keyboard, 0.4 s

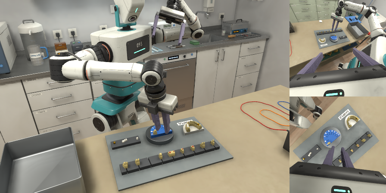R 50 488 668, 14 96 23, 85 0 -52, 28. L 102 247 1097, -23 68 -70, -95 -31 1, 128. Camera 594, -2 46 89, 100 4 0

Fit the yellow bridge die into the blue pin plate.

R> d13 f2 s22 e16 l1
